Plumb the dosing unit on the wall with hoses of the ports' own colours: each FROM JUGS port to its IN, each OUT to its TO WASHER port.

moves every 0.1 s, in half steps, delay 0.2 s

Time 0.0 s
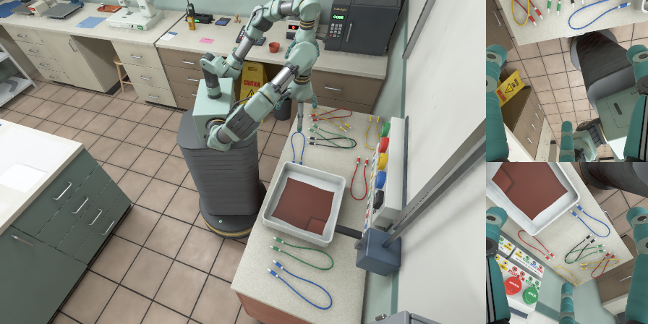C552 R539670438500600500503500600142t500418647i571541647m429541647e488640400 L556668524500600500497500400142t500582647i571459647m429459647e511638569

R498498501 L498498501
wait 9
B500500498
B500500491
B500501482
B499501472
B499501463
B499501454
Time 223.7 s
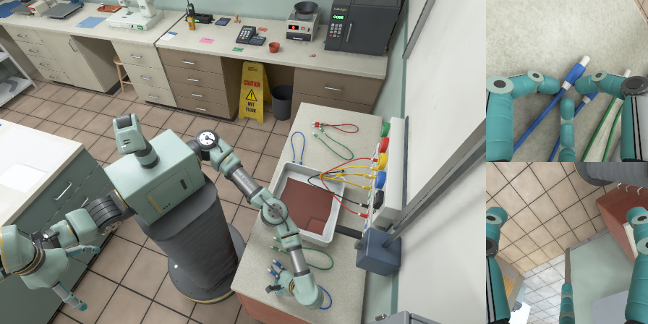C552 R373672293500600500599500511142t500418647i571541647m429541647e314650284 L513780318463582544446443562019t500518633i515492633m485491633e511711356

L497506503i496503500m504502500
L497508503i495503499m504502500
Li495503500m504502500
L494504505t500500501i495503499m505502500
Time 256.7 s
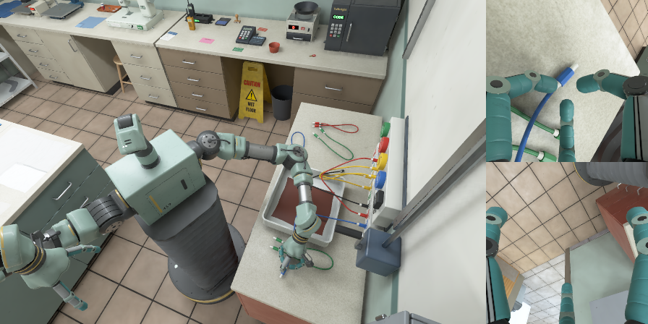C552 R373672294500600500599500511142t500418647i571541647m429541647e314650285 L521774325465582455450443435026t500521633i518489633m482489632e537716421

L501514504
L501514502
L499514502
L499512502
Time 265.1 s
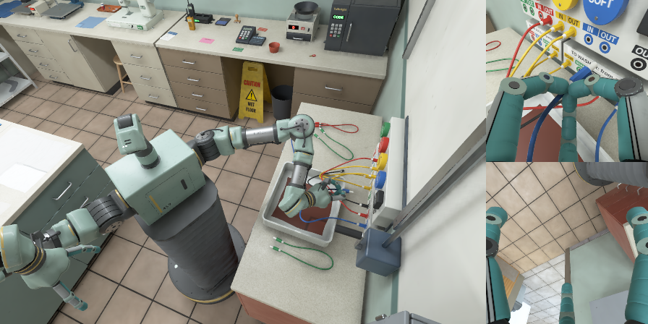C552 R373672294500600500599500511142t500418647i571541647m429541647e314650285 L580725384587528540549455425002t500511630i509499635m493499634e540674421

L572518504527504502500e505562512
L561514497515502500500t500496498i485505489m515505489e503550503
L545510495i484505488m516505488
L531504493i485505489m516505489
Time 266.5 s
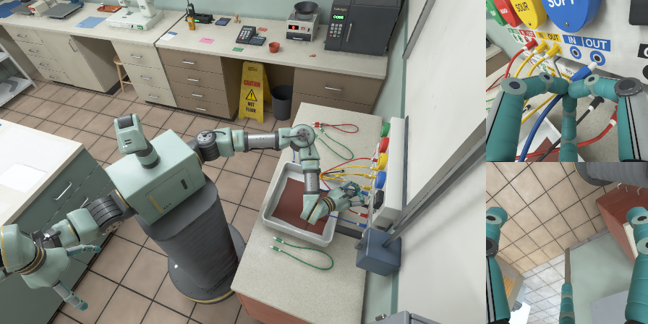C552 R373672294500600500599500511142t500418647i571541647m429541647e314650285 L598730384588519544548477415002t500510630i509499635m492500634e541686421

L508500494530480496500
L506498495526482497500
hold
L498496501507494498500
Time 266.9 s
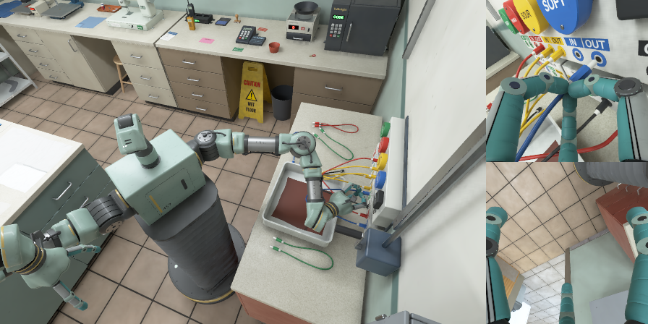C552 R373672294500600500599500511142t500418647i571541647m429541647e314650285 L599730383583511554555489417002t500510630i509499635m493500634e541688412

hold
L497498503t500498500i489503493m512503493
Lt500499500i490502494m510502494
Lm511502494
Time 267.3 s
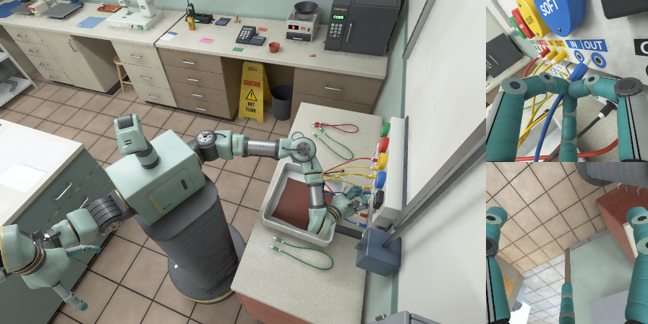C552 R373672294500600500599500511142t500418647i571541647m429541647e314650285 L599730383580507559559494420002t500510630i508499635m493500634e540689408

hold
hold
hold
hold
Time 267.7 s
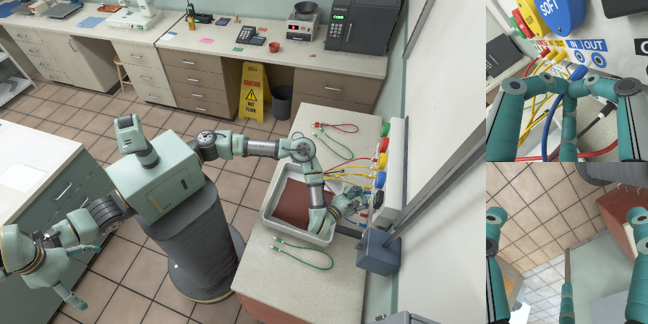C552 R373672294500600500599500511142t500418647i571541647m429541647e314650285 L600730383580506559559494420002t500510631i509499635m492500635e540689408

hold
L495494503503506505500
L493492502505514510500
L491490502506520514500
L491490502506520514500
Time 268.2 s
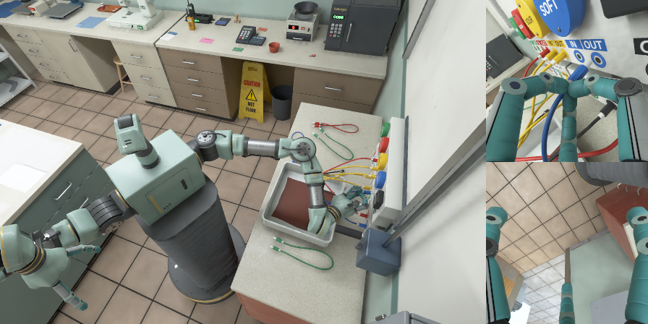C552 R373672294500600500599500511142t500418647i571541647m429541647e314650285 L599730383581507558558495419002t500511631i509499635m492500635e540689408

L493492502504514509500
hold
hold
hold
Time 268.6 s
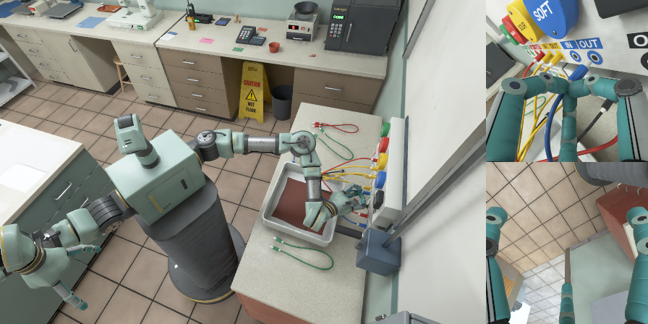C552 R373672294500600500599500511142t500418647i571541647m429541647e314650285 L599729383586511550550501413002t500511631i509499635m492500635e541688414

hold
L498496501
L499498502500502500500
L503498503499508498500
L508500502497510495500
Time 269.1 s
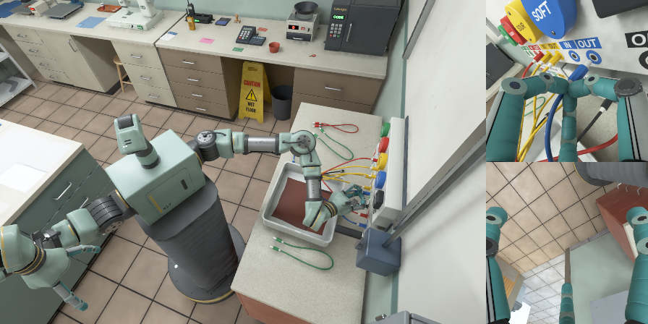C552 R373672294500600500599500511142t500418647i571541647m429541647e314650285 L599729383586511550550501413002t500511631i509499635m492500635e541688415

L512500501
L513500498497506495500
L514498496
L512498495
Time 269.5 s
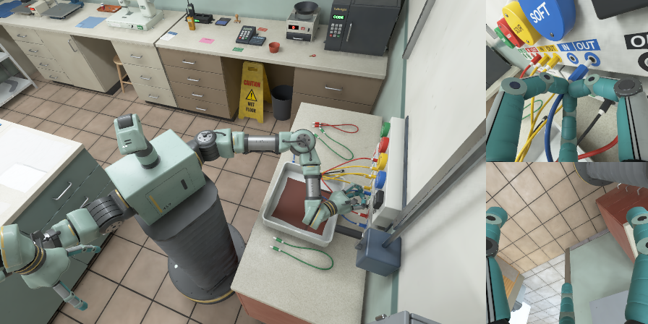C552 R373672294500600500599500511142t500418647i571541647m429541647e314650285 L600729383588510546546500411002t500511631i509499635m493500635e541688417

L511498497
L509496498
Lt500498499i489503492m511503492
L506498500i488504492m512504492
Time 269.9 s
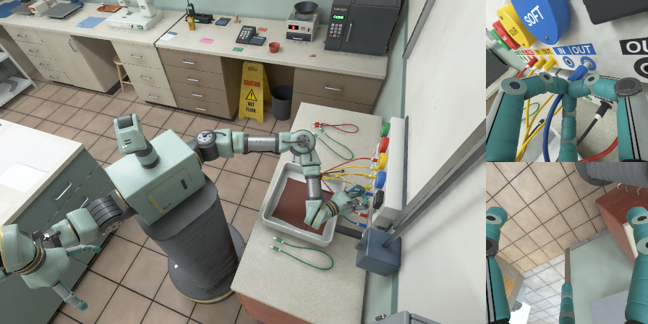C552 R373672294500600500599500511142t500418647i571541647m429541647e314650285 L602729382589509545545499411002t500511631i509498635m493499635e541688416

Lt500497498i487505491m513505491
Li486505491m514505491
Lt500497498i486506490m514506490
Lt500496498i485506489m515506489
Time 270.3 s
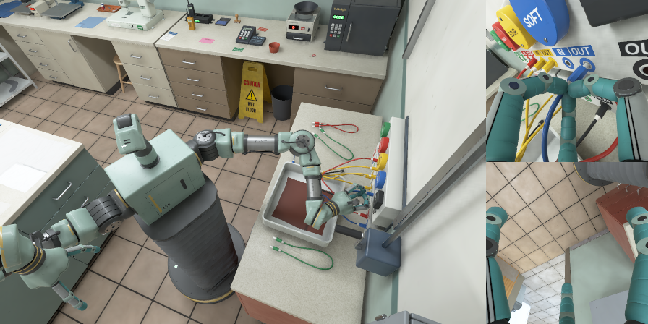C552 R373672294500600500599500511142t500418647i571541647m429541647e314650285 L602729382589509545545499411002t500510631i509497635m493498635e541689416

L506498500m516506489
L511498499500506500500t500496497i484507488m516507488
L513498498500512500500t500496497
L518496497498518499500
L518494495498520499500
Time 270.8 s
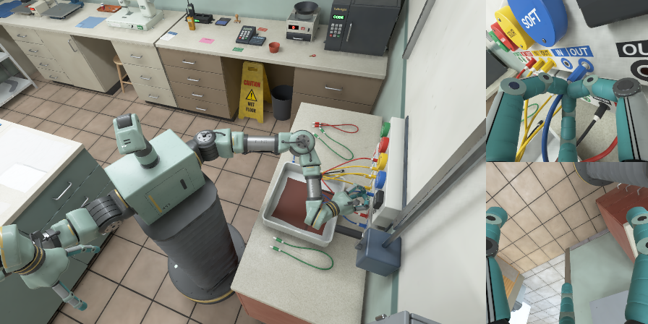C552 R373672294500600500599500511142t500418647i571541647m429541647e314650285 L603729381590509543544499410001t500509630i509498635m493499635e541689416

L523494494498516499500
L526496491501512498500e502502509
L531498488i484508488m517508488e498510501
L533498487e500510500
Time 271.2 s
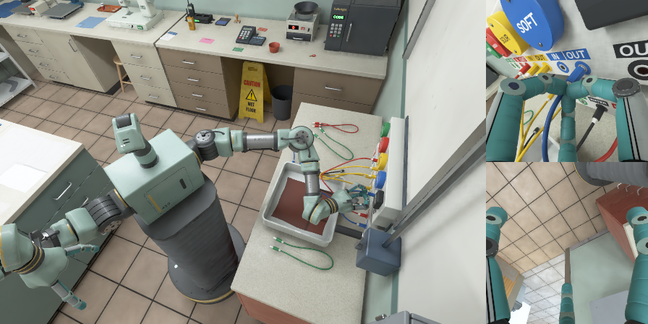C552 R372672294501600500599499511142t500418647i571541647m429541647e315650284 L604729381593510535536498407001t500508630i509496635m492497634e541688420

L532498489498502499500t500498499i484509489m517509489e499506496
Lt500501501i488507493m513507493
L507504498500500500500
Lt500501500i487509491m515509491
